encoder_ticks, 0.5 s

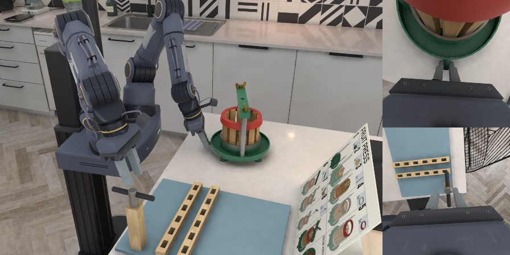R joints 3 4 -51 82 3 69 -49, 328 -572 242, 26 -3 -97, -12 -99 0, 35. L joints -47 47 -1 109 -54 39 101, 403 -55 33, 36 7 -93, 19 -98 1, 13. Torso joints 578. Base. Camera 643 -1261 789, -21 85 -49, 97 23 -1
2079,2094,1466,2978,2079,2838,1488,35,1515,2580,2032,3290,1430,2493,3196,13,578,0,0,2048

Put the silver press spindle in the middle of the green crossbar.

2095,2103,1460,2991,2095,2819,1464,35,1513,2581,2032,3288,1431,2495,3197,0,578,0,0,2048
